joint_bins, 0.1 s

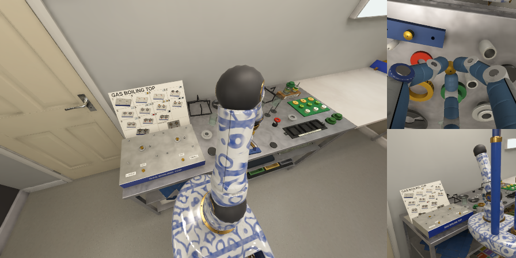R joints 4 22 -45 129 26 38 -135, 311 -240 952, 1 0 -100, 40 92 0, 9, tips 0 -13 146, 10 6 147, -12 7 146. Torso joints 576. Base. Camera 13 127 1595, 61 -19 -77, -31 -95 0

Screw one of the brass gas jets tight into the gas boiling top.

120 121 129 131 120 127 128 1 128 128 128 128 128 128 128 128 128 128 128 128 128
